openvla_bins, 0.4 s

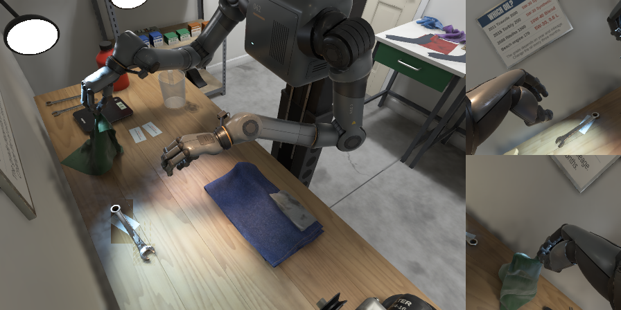R -423 -144 916, -27 73 62, -73 27 -63, 0, tips 17 49 120, 24 56 125, 6 58 125, -13 51 121. L -158 25 781, -62 67 41, 64 14 75, 30, tips 17 -24 124, 26 -70 125, 6 -70 124, -15 -70 121. Base. Camera 829, 3 -70 -71

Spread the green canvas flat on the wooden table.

156 106 101 119 131 132 0 128 130 127 128 126 127 128 127 128 128 128 128 128 128 128 128 128 128 80 128 128 128 128 128 128 128 128 128 128 128 128 128 128 128
